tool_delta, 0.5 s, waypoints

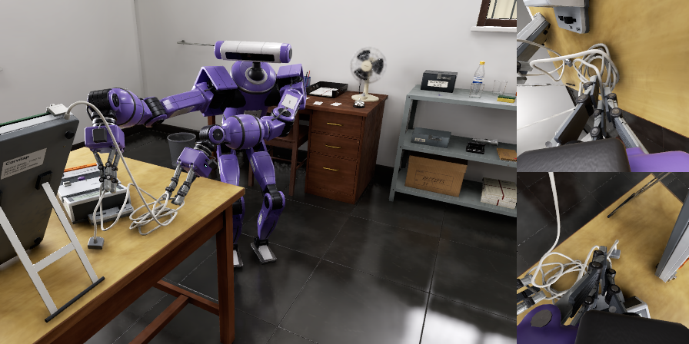R -415 457 941, 13 83 -54, -99 5 -15, 0. L -258 553 1056, -43 64 -64, 36 77 54, 5. Camera 1376, 0 40 92, 100 -1 0

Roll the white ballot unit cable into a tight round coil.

R500499501500500500501 L500500500501500500547
